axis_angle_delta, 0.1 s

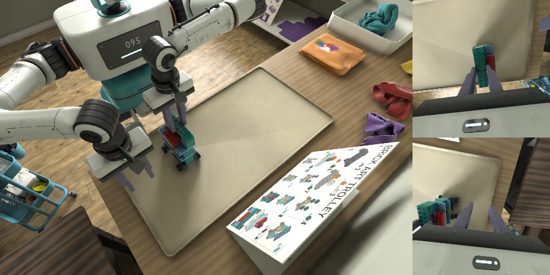R 494 -183 194, 0 0 -100, 8 -100 0, 48. L 387 -7 184, 0 0 -100, 8 -100 0, 31. Base. Camera 804 -149 761, -47 27 -84, 56 83 -5

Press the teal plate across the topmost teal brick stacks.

right position: 0.0 0.0 0.0
left position: 0.0 0.0 -1.4; rotation: 0.05 0.80 -0.60 0.2; gripper: 0.0
base: 0.0 0.0 0.0
